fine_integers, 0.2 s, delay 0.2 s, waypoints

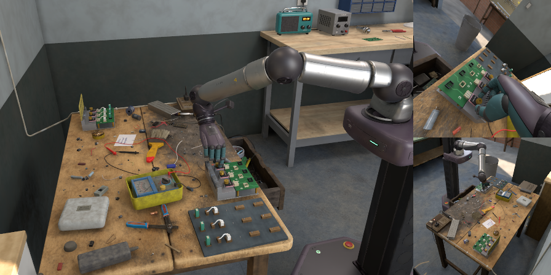R 555 -176 60, 0 0 -100, -12 99 0, 8, tips 14 32 124, 18 64 126, 7 45 70, -10 42 62, -22 41 56. Base. Camera 860 867 714, -22 -86 -46, -97 25 -1
55488,-17560,5967,1890,-31338,-42,787,1430,3155,12442,1825,6382,12564,652,4502,6990,-972,4202,6194,-2152,4055,5614,0,0,0

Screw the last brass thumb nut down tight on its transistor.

55513,-17506,5980,1762,-31364,-45,0,892,4291,12378,2515,5195,12391,651,4493,6900,-975,4202,6210,-2087,4062,5540,54,-38,1
